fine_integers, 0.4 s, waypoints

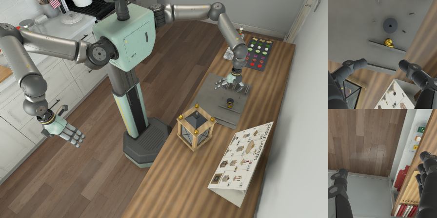R 201 -592 424, 1 0 -100, 91 41 1, 126, tips 0 -75 145, 23 74 147, 0 74 147, -23 74 147. L 600 326 184, 1 1 -100, 92 38 1, 55, tips 0 39 139, 23 -102 129, 0 -34 137, -23 -101 130. Base. Camera 858 -628 1188, -41 44 -80, 78 62 -6
20051,-59231,42394,17054,26316,55,12610,0,-7533,14508,2303,7365,14673,0,7365,14673,-2303,7366,14673,59983,32558,18369,17417,26130,122,5546,0,3879,13917,2303,-10246,12912,0,-3437,13677,-2303,-10124,12972,0,0,0

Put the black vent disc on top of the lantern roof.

20055,-59217,42419,17060,26325,46,12610,0,-7528,14510,2303,7360,14675,0,7360,14675,-2303,7360,14675,60841,37218,11259,14156,27998,14,5713,0,3879,13617,2303,-10187,12951,0,-3637,13677,-2303,-10224,12872,-11,6,2
